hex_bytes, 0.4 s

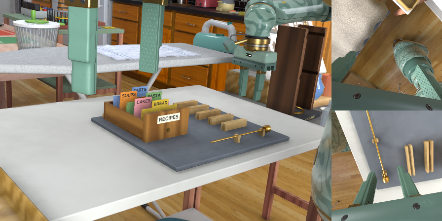R 247 273 1102, 1 100 0, -63 0 78, 40. L -38 87 413, 0 100 0, 43 0 90, 110. Base. Camera 407, 2 29 96, 100 -7 0

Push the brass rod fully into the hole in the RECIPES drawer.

52E74AA3C7F78067FEA38800800800800800800000800800800
